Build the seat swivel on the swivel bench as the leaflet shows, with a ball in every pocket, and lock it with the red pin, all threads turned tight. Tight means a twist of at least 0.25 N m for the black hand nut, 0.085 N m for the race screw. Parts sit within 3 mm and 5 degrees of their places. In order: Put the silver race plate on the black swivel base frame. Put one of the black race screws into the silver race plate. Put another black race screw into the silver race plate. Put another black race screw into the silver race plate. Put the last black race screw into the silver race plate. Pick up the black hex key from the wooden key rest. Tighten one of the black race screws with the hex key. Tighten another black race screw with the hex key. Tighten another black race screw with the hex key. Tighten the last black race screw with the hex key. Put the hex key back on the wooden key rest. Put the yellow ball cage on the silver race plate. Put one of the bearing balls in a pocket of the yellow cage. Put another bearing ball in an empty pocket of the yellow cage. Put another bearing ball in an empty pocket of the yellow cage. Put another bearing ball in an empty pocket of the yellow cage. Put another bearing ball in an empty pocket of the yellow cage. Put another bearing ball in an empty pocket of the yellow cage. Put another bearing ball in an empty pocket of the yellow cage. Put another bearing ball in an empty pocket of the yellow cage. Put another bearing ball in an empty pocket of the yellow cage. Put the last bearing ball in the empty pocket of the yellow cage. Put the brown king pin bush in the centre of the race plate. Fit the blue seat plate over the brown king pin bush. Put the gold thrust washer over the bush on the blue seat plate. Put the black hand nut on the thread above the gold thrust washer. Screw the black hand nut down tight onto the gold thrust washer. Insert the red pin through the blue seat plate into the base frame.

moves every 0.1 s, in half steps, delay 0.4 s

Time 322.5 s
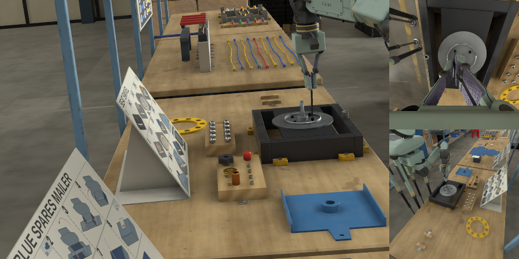C517 R577613691504600500400504496004e620563614

hold
hold
R501502499500548500500
R501502499500596500500e451562489
R500502500500616500500
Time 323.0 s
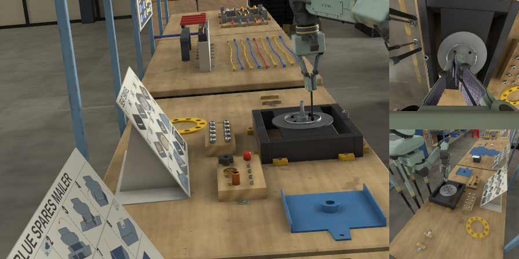C517 R577614691504600500400504496004e620563614

R500502500499616499500e463540499
R501502499500616500500e490510502
R501502499500616500500e504494501
R501500499499614501500e506494500
